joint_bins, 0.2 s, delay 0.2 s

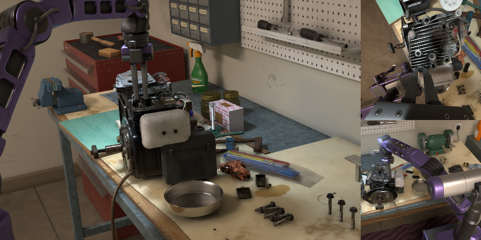R joints -50 41 -27 59 17 84 145, 504 359 250, -1 0 -100, 89 -46 -1, 13. Torso joints 117. Camera 34 -1009 663, 37 87 -32, 91 -41 -7

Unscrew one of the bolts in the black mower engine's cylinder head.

138 126 146 127 118 127 45 0 128
